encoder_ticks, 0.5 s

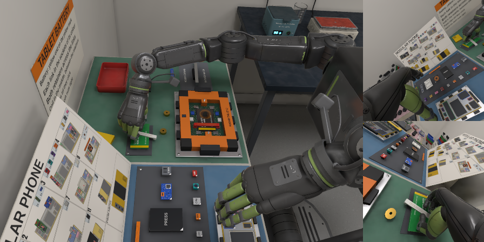R joints 84 14 -83 37 114 -66 -58, 647 -68 6, 1 2 -100, 28 96 3, 7, tips 17 31 106, 18 63 108, 6 43 74, -10 40 66, -21 39 59. L joints 113 70 -72 118 88 -96 47, 409 297 247, 0 0 -100, -100 0 0, 96, tips 15 12 123, 21 -106 124, 4 -106 125, -13 -107 122, -28 -104 102. Torso joints 337. Base. Camera 577 536 710, -7 -68 -73, -100 3 7
3009,2202,1101,2467,3349,1298,1384,7,17,31,106,18,63,108,6,43,74,-10,40,66,-21,39,59,3334,2848,1229,3396,3052,952,2588,96,15,12,123,21,-106,124,4,-106,125,-13,-107,122,-28,-104,102,337,0,0,2048

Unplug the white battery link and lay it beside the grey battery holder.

3007,2201,1102,2465,3348,1299,1383,6,17,34,106,18,60,108,6,43,74,-10,41,66,-21,39,59,3334,2848,1229,3396,3052,952,2588,96,15,12,123,21,-106,124,4,-106,125,-13,-107,122,-28,-104,102,337,0,0,2048
